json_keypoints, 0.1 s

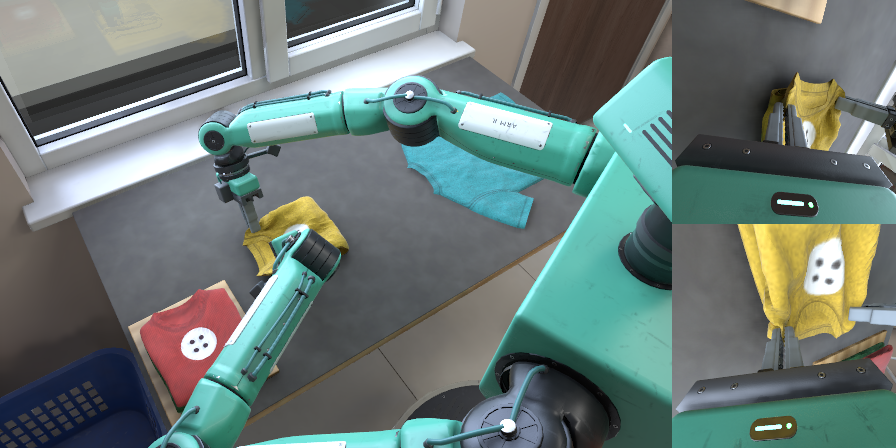R 698 14 42, -41 14 -90, -86 26 43, 4. L 577 60 41, 53 -18 -83, 77 -31 56, 4. Base. Camera 133 499 921, 37 -52 -77, -80 -60 2
{"right": {"points": [746.7, -3.9, 150.1, 708.5, 10.3, 36.6, 687.6, 16.7, 47.0]}, "left": {"points": [513.3, 82.0, 140.0, 586.2, 56.2, 47.4, 567.5, 63.8, 33.8]}, "base": [0.0, 0.0, 0.000]}

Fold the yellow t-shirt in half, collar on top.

{"right": {"points": [746.4, -5.2, 149.9, 709.1, 8.7, 36.0, 686.3, 15.7, 47.3]}, "left": {"points": [513.6, 81.6, 140.1, 587.2, 55.5, 48.0, 567.0, 63.7, 33.3]}, "base": [0.0, -0.2, 0.000]}
